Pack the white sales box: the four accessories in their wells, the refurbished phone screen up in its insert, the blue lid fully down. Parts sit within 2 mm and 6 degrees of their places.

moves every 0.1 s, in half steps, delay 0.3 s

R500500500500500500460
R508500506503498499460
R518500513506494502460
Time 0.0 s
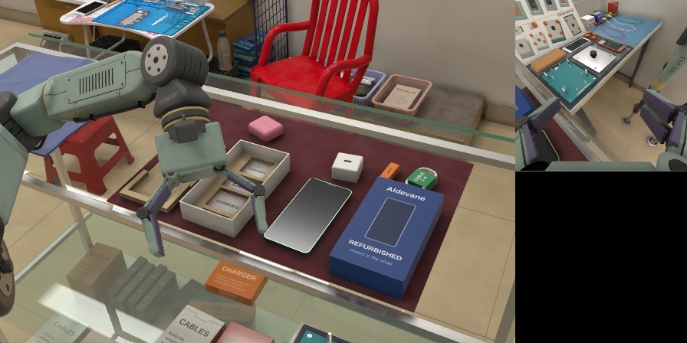C539 R481623372518560422402505481120e391623445

R537500528514488505460
R556502541522482508460
R570502551526478508460
R573502556528476509460
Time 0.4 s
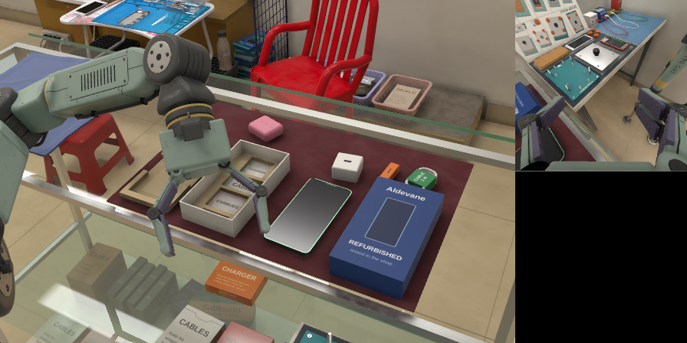C539 R485623375521564426403505477102e393619445

R575502557526476511500
R577502558527476514500
R575502557527474514500e555418484
R577500558527474514500e558420479
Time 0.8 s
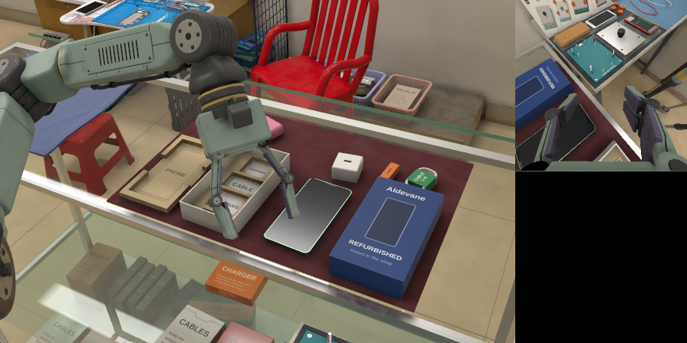C539 R500624387526578443407503463065e402603446

R575500557527474514500
R575502557526476515500e578456479
R577502558525476517500e590476479
R577502558524474519500e598492478
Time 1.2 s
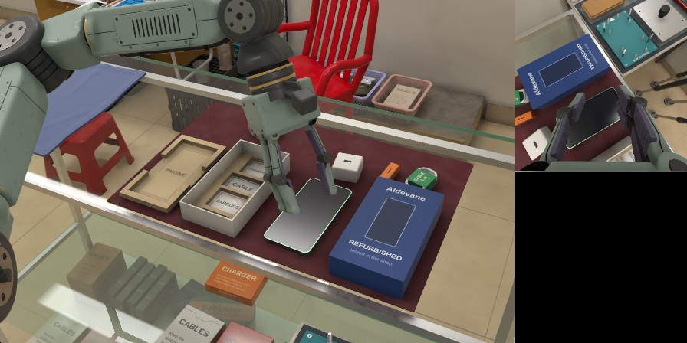C539 R516624399525590463415502447053e415588442

R574502558522474520500e599490469
R573504556522474520500e601486460
R572506554522476520500
R572508554521476522500
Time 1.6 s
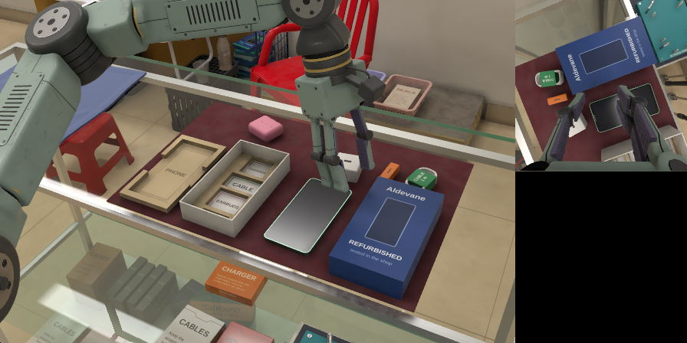C539 R530624409518596480424500435053e430585438

R555510543515480517500
R535512527512488511500
R519510515508494506500
R508506506503496502500
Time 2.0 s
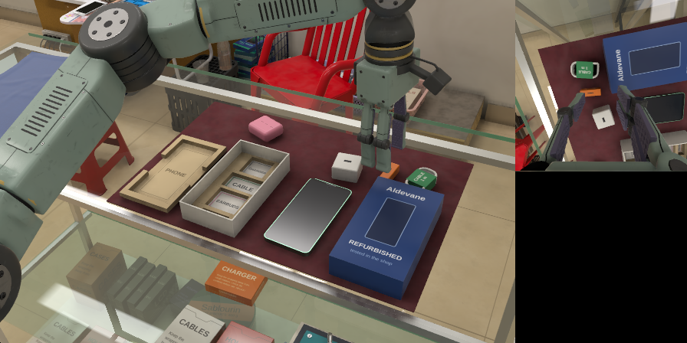C539 R546625421504600495436499423053e452582428

R503504502502498501500
hold
hold
hold
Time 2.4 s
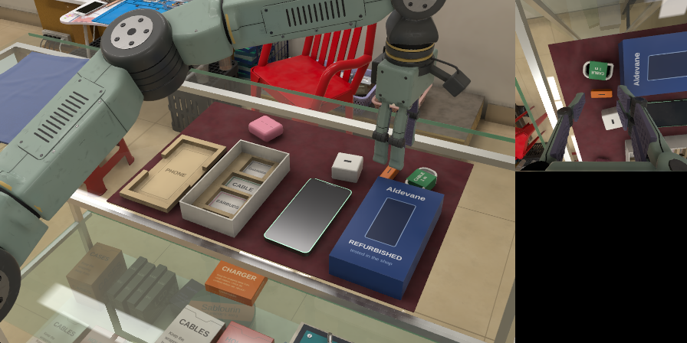C539 R549627424500600500440499420053e461583422

hold
R497510501500498500500
R496520499500496500500
R497536501500496500500
R498544499
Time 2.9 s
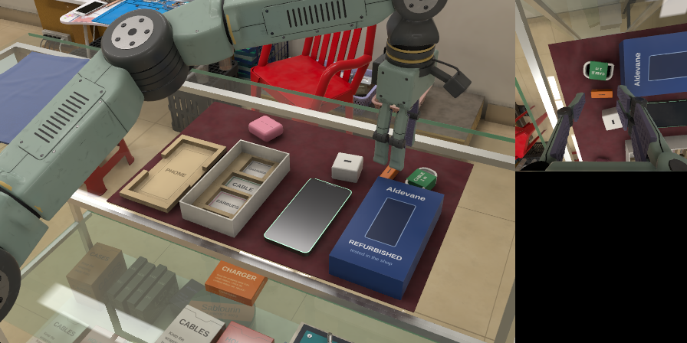C539 R549627424500600500440500420053e460583423

R500540500
R500526500
R500514500
hold
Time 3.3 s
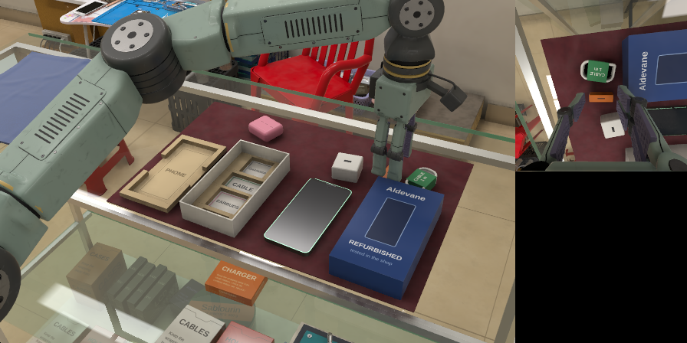C539 R549635424500600500442500419053e459587425

hold
hold
R500500500500500500484
hold
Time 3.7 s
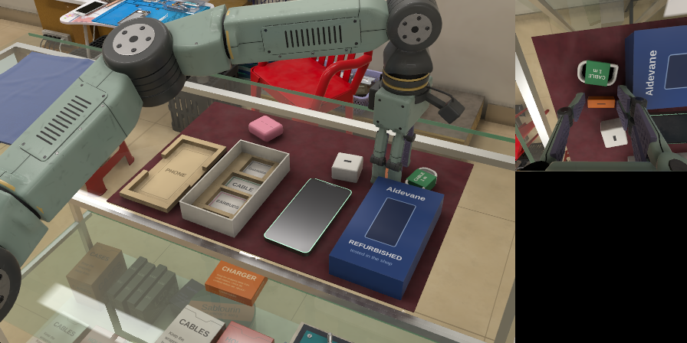C539 R549637424500600500442500419053e459587425

hold
hold
hold
hold
hold
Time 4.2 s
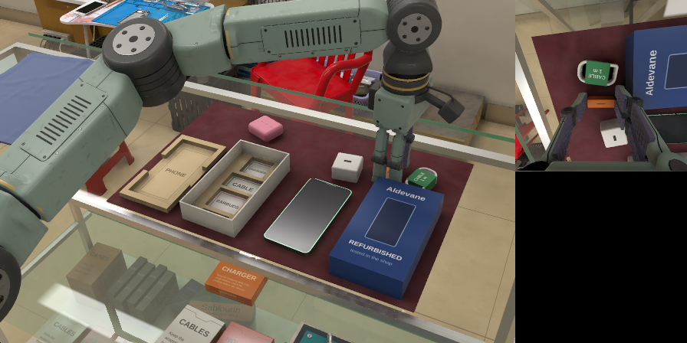C539 R549637424500600500442500419045e459587425

hold
R500486500500498500500
R498470499500496500500
R497456498500484500500
R492450497502472501500
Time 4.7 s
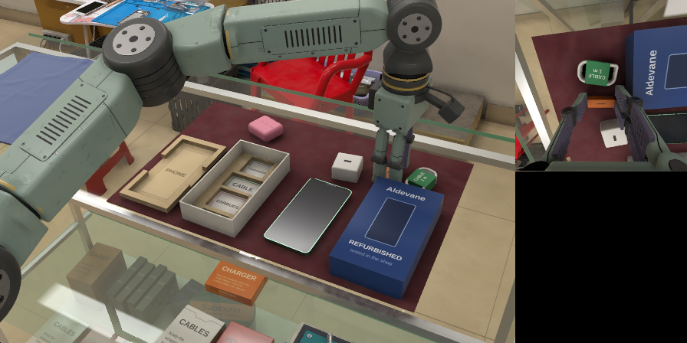C539 R549636424500600500442500418045e459587425

R479454495502466501500
R464464492502464501500
R451480490502464501500
R443492487501464503500e450486524
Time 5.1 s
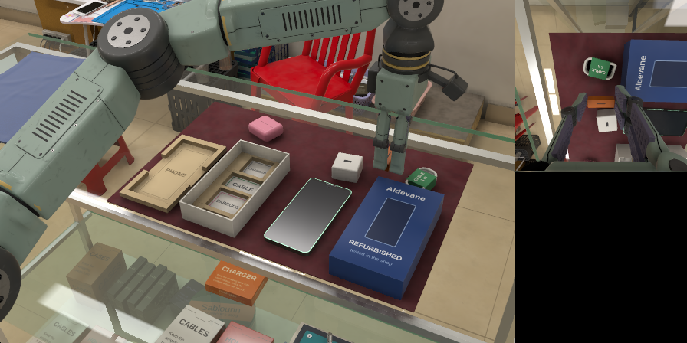C539 R547628423500600501454500411045e459583424

R440500485501464503500e449500528
R441500486499464502500e451500525
R440502485499462502500e451496522
R440500485499462504500e454508524
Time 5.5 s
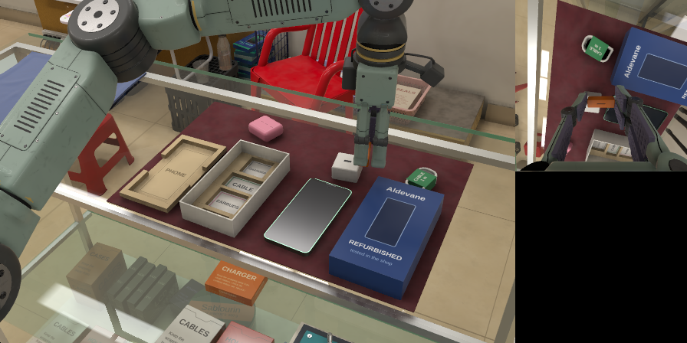C539 R535624420499600502483502402045e447578428

R441500486499464504500e456508521
R441502486499464502500
R441500486499464502500
R440500485499464504500e455498513
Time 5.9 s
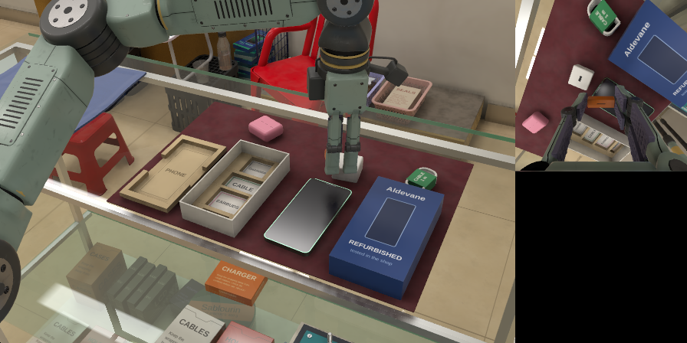C539 R522624417497600502511502401045e437579433

R441500486499464504500e459514518
R441500486499464502500e454508514
R441500486499464502500
R443500485498464503500
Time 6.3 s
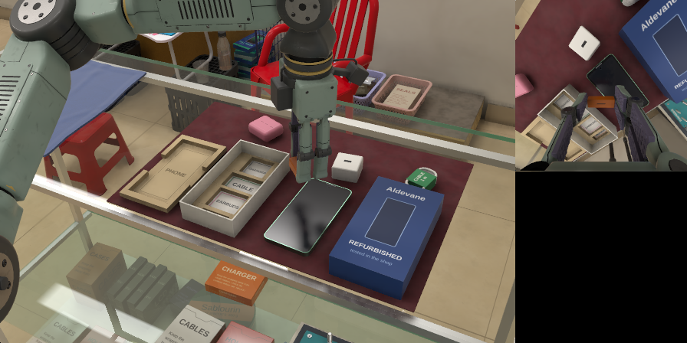C539 R511624415496600501533502406045e428577435

R441502486498462503500e450496502
R443500487499464502500e454516510
R441502486499464502500e453516509
R441504486499464504500e451500500
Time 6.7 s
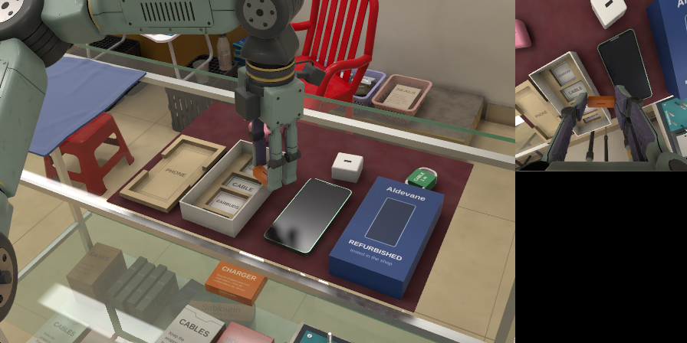C539 R499624412495600499557502418045e417577437

R443506485498464503500
R449506486498468503500
R462508491499476502500
R479508495499486502500
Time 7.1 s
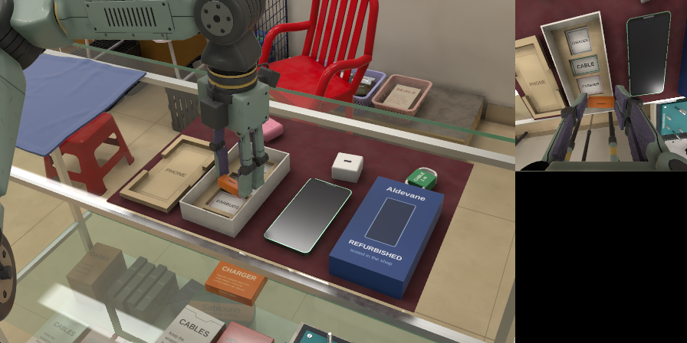C539 R485625408494600497579503439045e403578438

R491506499499492502500
R496502499
hold
hold
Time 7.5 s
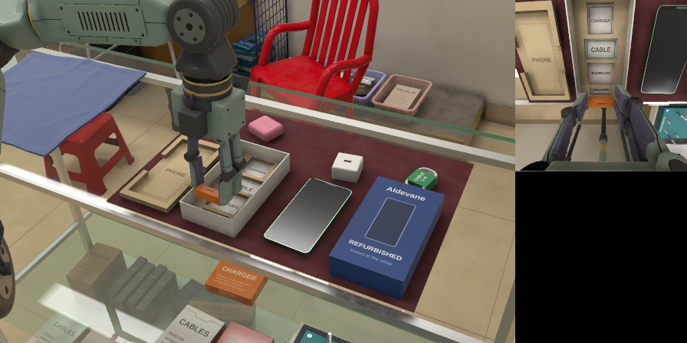C539 R479627407494600496586503450045e398577437

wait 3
R503512502493502510500
R504526505487502518500
R505532503490500515500
R502530501497500505500
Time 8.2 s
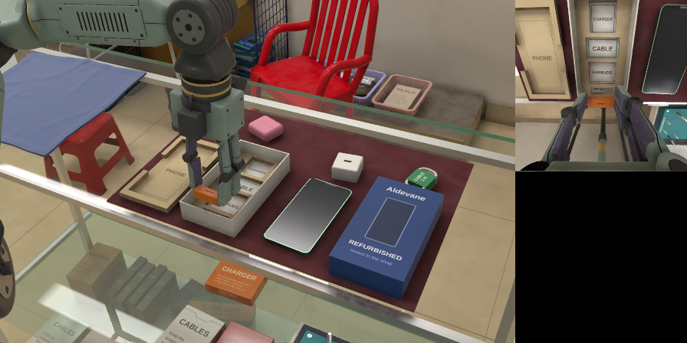C539 R479627407494600496587503450045e397577437

R498524499
R500518500
R504510501
R506504502501500498500
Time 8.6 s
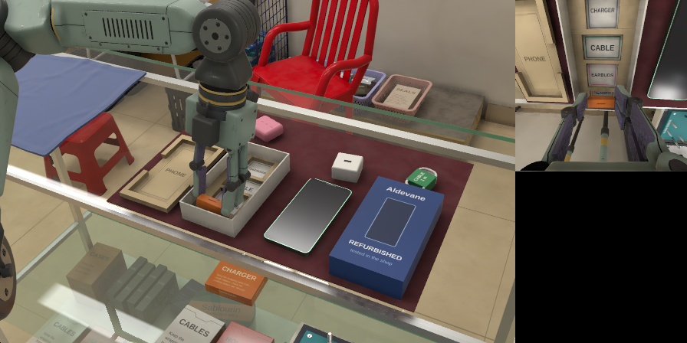C539 R480632408484598489586508449045e403580439

R503504499508500488500
R497506498514500480500e468518504
R495508497515500479500e468536512
R495508497513500482500e472530510
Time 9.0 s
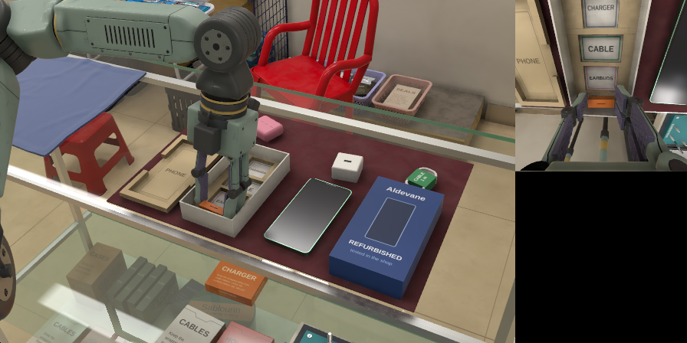C539 R480635408486598490586507449045e402580439

R497506498507500490500
hold
hold
R500502500500500500510
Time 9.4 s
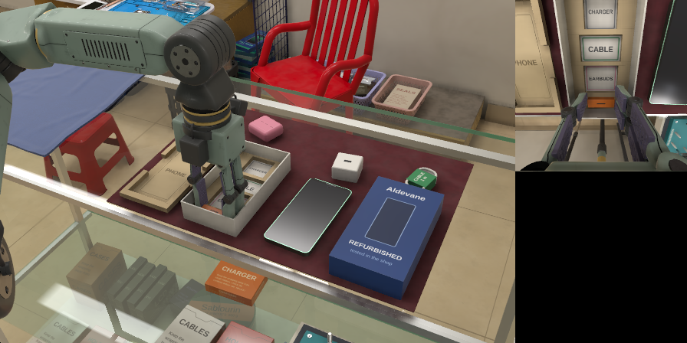C539 R479637407499600499586501450045e396585440

R500502500500500500506
hold
hold
hold
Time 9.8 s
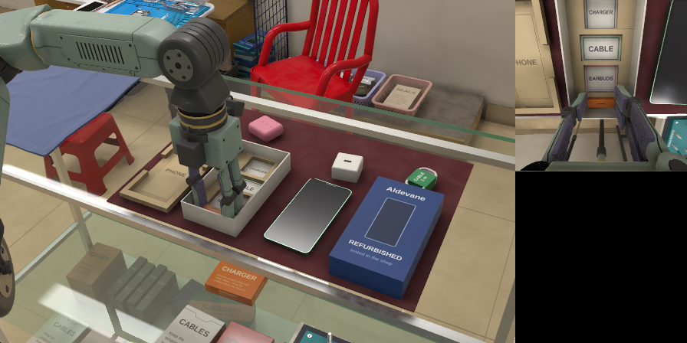C539 R479637407500600500586500450047e396586440

hold
R500484500
R500466500
R502440501501500498500
R511424502501502498500
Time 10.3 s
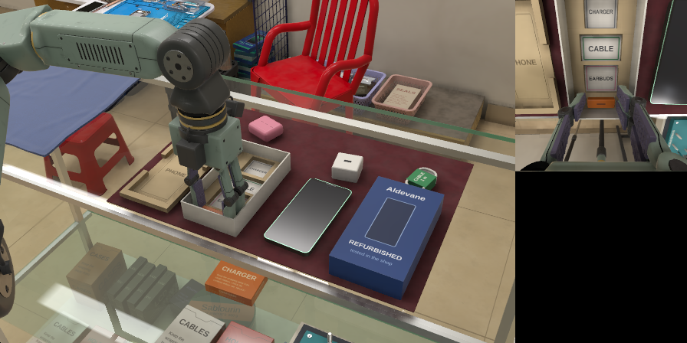C539 R479637407500600500586500450051e396585440

R543434508504504498500
R578460510506508499497
R599484512507508497500
R603496516508508496500
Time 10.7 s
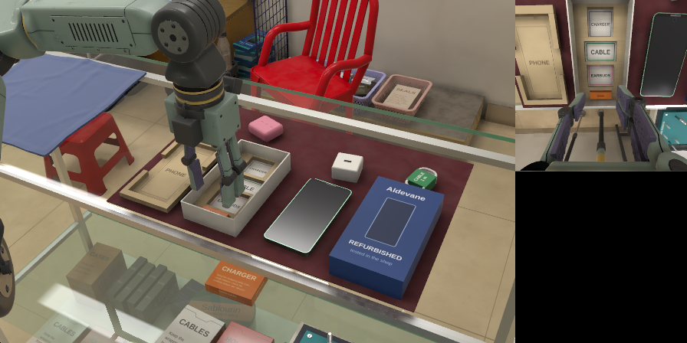C539 R481623407502600501586499449051e399579438

R603500516506508495500e589500494
R606500515506508495500e589506491
R606502515507510493500
R606502515507510493500
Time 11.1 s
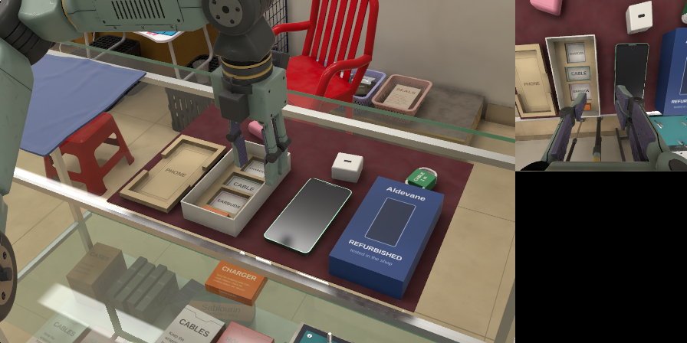C539 R501620410503600505583500444048e418576436

R606502515507508493500
R606502515507508493500
R603504516507508493500
R602506514507508493500
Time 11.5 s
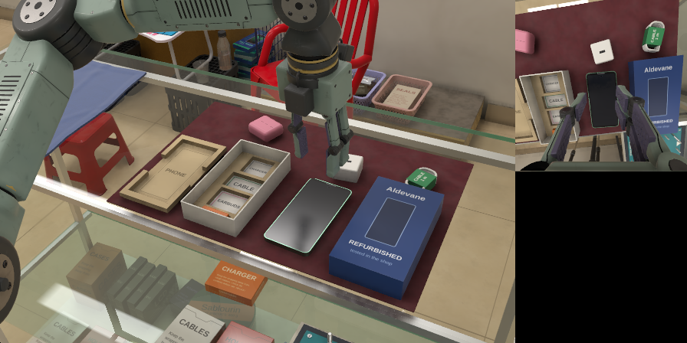C539 R523620413507599509579500439048e437577432

R599514515507508493500
R593520513507508493500
R562522509506506495500
R533522506
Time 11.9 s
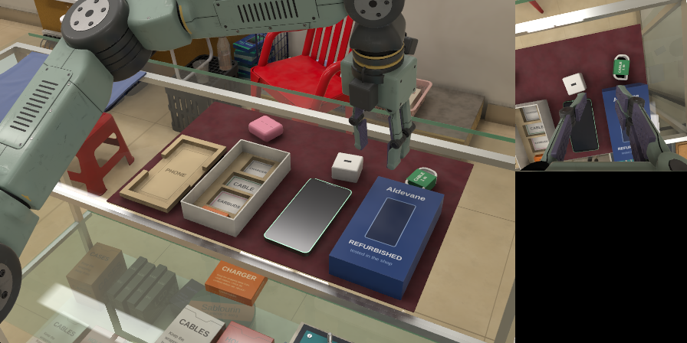C539 R545620416511599512576500434048e454580425

R515516503502502497500
R506508502
hold
hold
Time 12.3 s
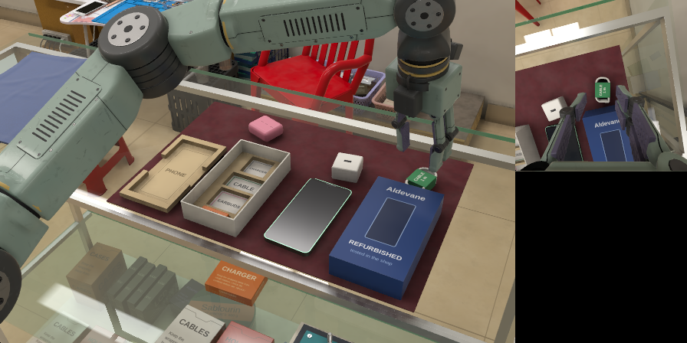C539 R557625418513598515573500432048e461583422

hold
R502500501
hold
hold
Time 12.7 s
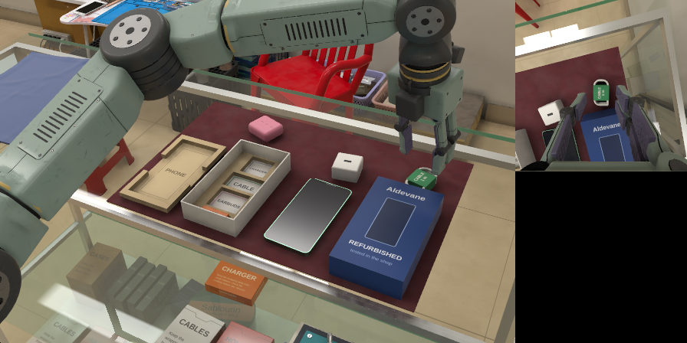C539 R557625418514598515573500432048e461583422

hold
R500510500
R500520500
R500536500
R500546500
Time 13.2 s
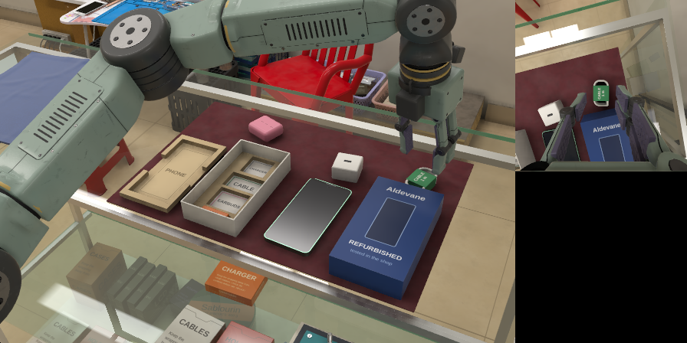C539 R557625418514598515573500432048e461583422

R500542500
R502528501
hold
R500504500
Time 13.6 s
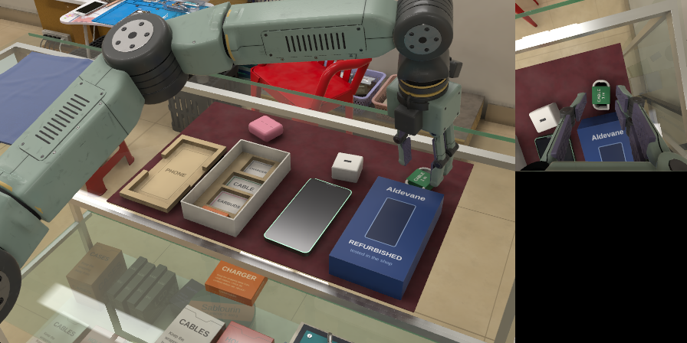C539 R557634418514598515573500432048e460586424

hold
hold
R500500500500500500476
hold
hold
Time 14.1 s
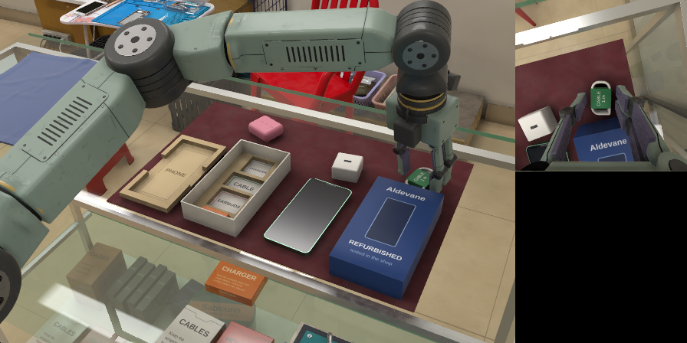C539 R558636418514598515573500432048e460587424

hold
hold
hold
hold
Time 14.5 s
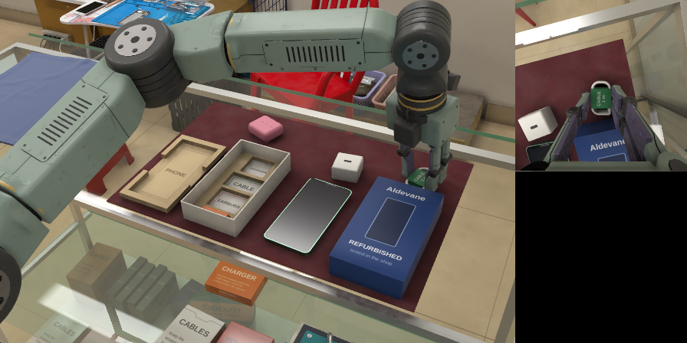C539 R557636418514598515573500432034e460587424

hold
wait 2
R500488500500506500500
R498472499500512500500
R493450500500522500500
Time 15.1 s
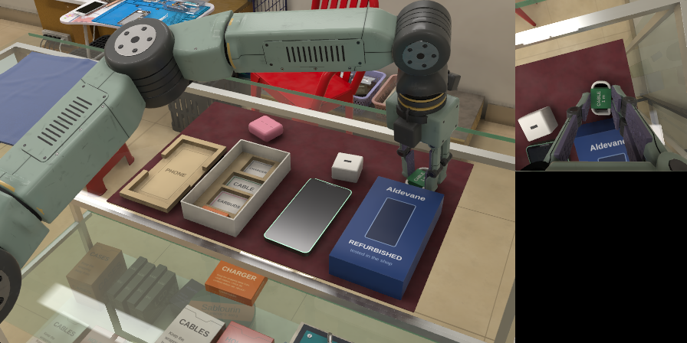C539 R558636418514598515573500432033e460587424

R484440501499530502500
R465450505497534501500
R443468505497536501500
R429486507498538499500
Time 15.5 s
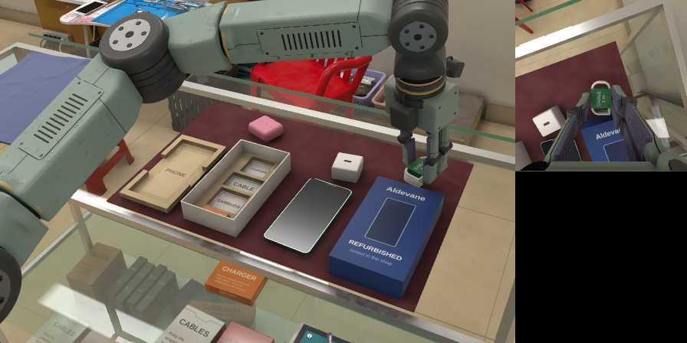C539 R556627418516598513562500421033e458584424

R423494505497538501500
R421500506498538503500
R421502506498538503500
R422502507499538502500e428524533
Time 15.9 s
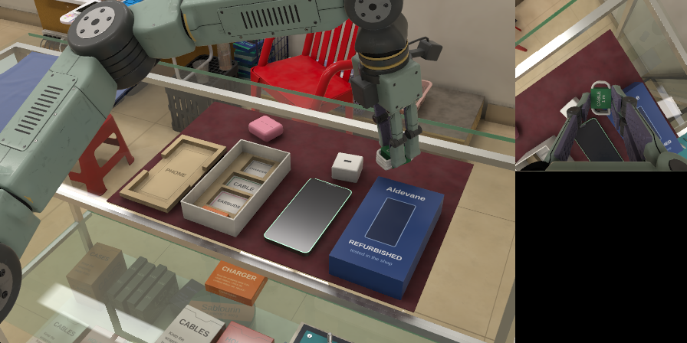C539 R542622420520598507538499408033e444583432

R421500506497538501500
R419502508496538502500
R422502507498538503500
R421502506498538503500
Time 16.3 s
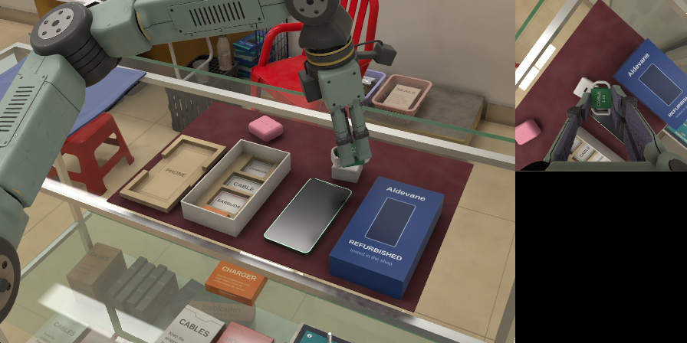C539 R525622421521598501511498401033e428587439

R421502506498538503500
R421502506498538503500
R422504507498536503500
R425506507498536503500e439522504
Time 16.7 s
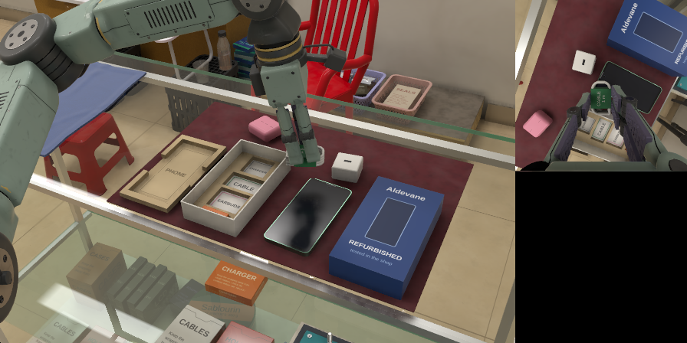C539 R509623422519598494483497402033e413592443

R429508507499534502500e435502496
R446510504499526502500e450498495
R470510501499516502500e475502497
R487508501e490506500
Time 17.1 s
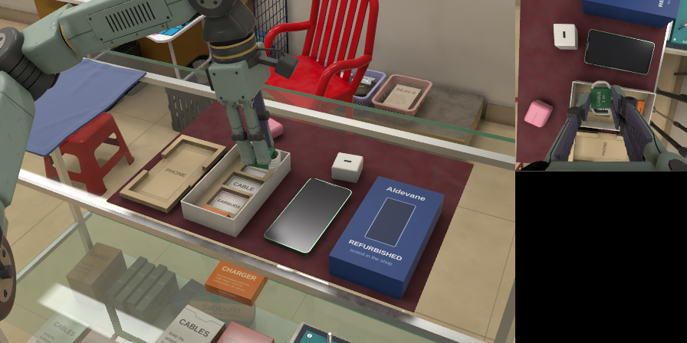C539 R494623424516598489460496408033e403596444

R494504501499504502500
hold
hold
hold
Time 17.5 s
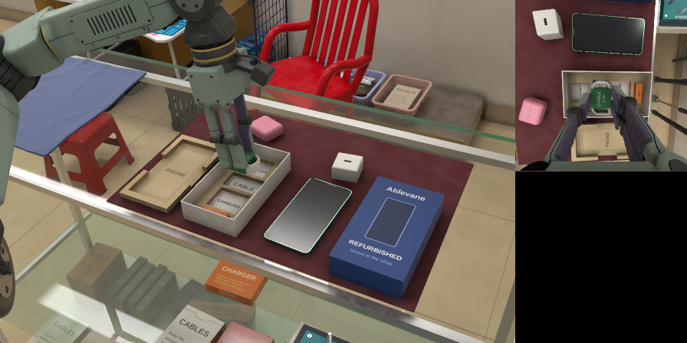C539 R488625424514598487451496413033e396596444

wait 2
R502510501497500508500
R504522501494500515500e521480498
R504530501495500514500e512472494
R502530501e498486496
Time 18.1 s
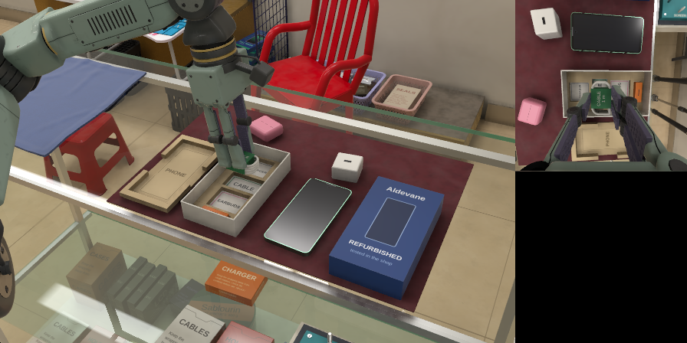C539 R488625424513598487450495413033e396596444

R497524501
R500516500
R504510501
R506504502501500498500
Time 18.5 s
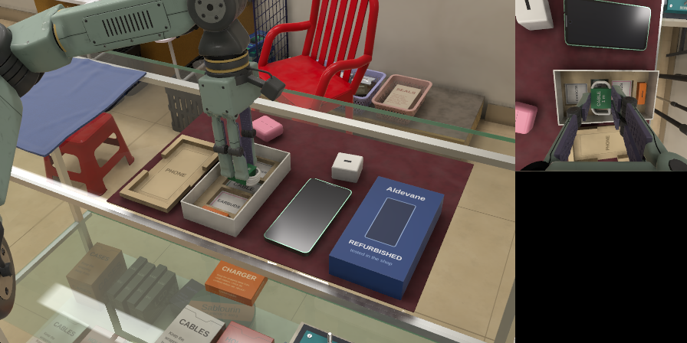C539 R489632424506599484451489414033e398593443

R502504501506500492500
R497508498507500486500
R495510497509500484500
R497510498506500487500
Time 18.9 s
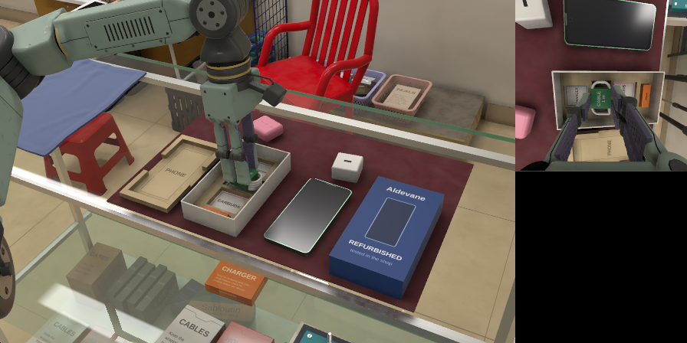C539 R489634424508599486451491413033e397594443

R498508499503500492500
hold
hold
R500500500
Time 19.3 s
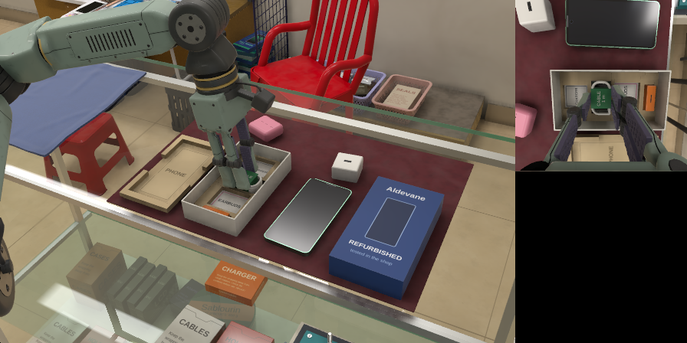C539 R489636424517598490450500413033e391597443

R500500500502500501510
R500500500502500501509
hold
hold
hold
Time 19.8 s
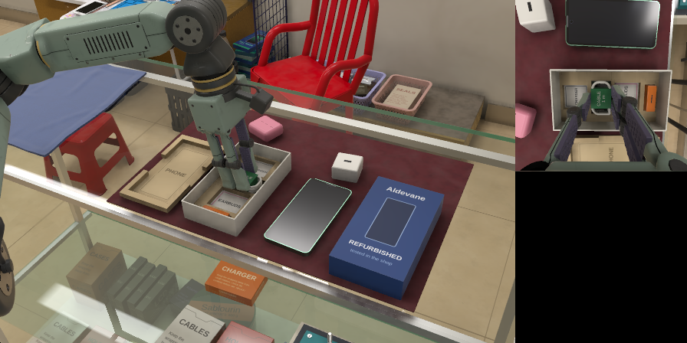C539 R489636424517598491450500413035e391597443

hold
R500486500
R500472500500496500500
R507466500499484497500
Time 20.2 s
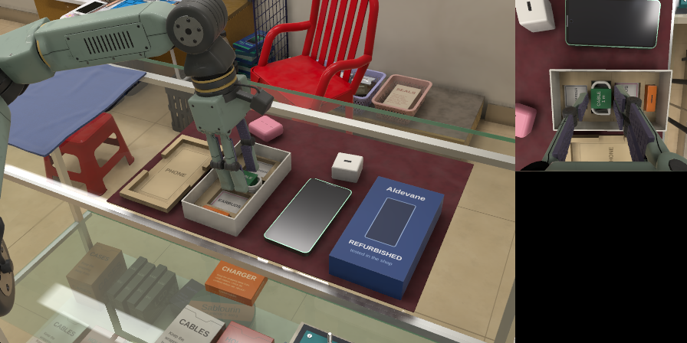C539 R489636424517598491450500413042e392597443

R513470502498472496500
R520478502498464496500
R528482502499462497512
R532486503499462497500
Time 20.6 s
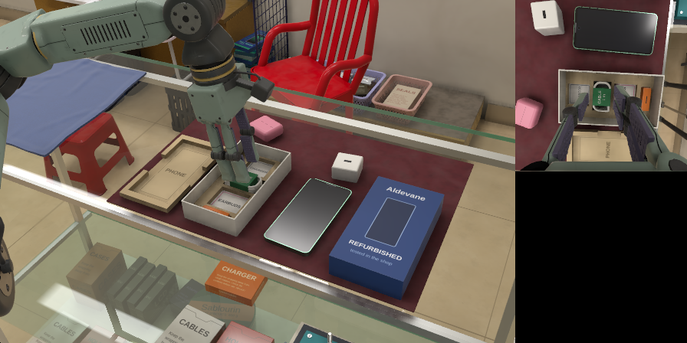C539 R490629424519598492460500408042e392593442

R532490503499462497500
R534494504499462494500
R534494504501462496500
R534494504501464496500e529500503
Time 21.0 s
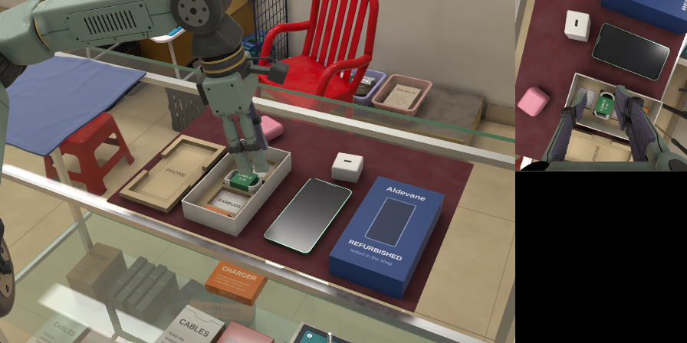C539 R495627425522597496484500401050e394588441

R535496502501464496500e534508507
R534498504501462496500e530496502
R534498504501462496500e533496501
R535498502502462494500e538508505
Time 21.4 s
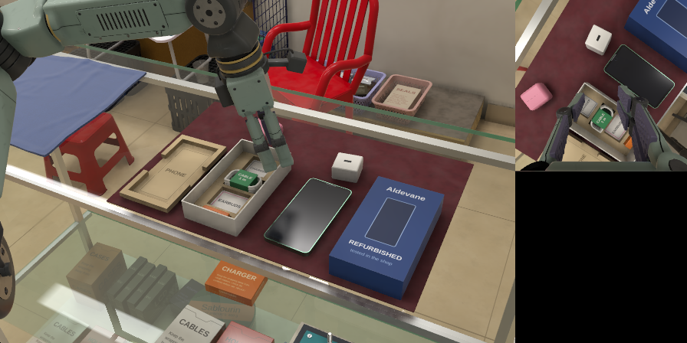C539 R504625425525597504515500401054e401585441

R534500504502462497500e540504501
R534498504502464497500e545506502
R533498501502462497500e546506500
R532500503502462497500e542494495
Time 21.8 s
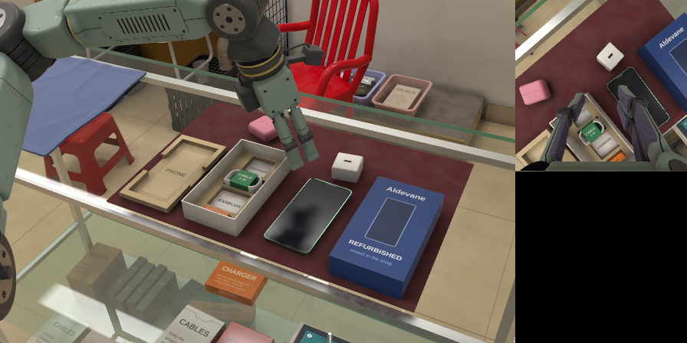C539 R511625426526596512542500409054e409585441

R532500503502464497500
R534498504505464496500e543488491
R534500504505462496500e552508495
R534500504504462498500e553508493
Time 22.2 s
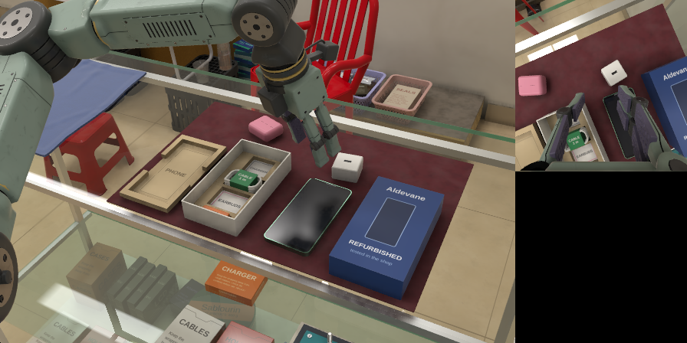C539 R517625427524595519563500422054e417585441

R534500504502462497500
R532498503504464498500
R529500500504466498500
R523500501504476498500
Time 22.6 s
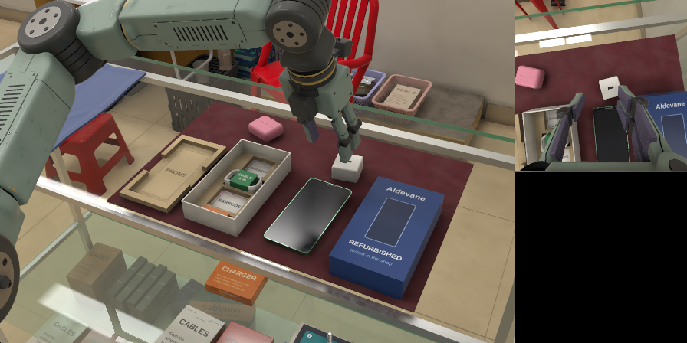C539 R525625428518594528584500445054e430584438

R513500502501486498500
R506500502500492500500
hold
hold
